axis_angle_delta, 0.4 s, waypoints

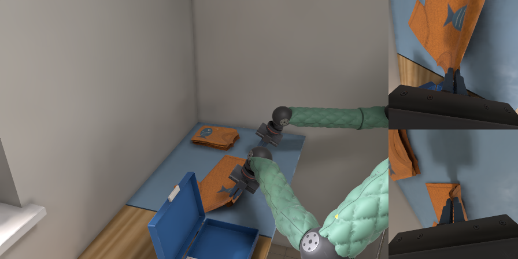R 654 -425 85, 47 -7 -88, -87 13 -48, 4. L 711 -55 87, 47 -7 -88, -87 14 -48, 4. Base. Camera 496 1183 1008, 25 -86 -45, -97 -25 -5

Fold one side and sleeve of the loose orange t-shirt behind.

right position: -2.4 0.4 -2.3; rotation: -0.28 -0.96 0.03 2.9; gripper: 0.6
left position: -2.4 0.4 -2.3; rotation: -0.24 -0.97 0.02 2.8; gripper: 0.6
base: 0.0 0.0 0.0
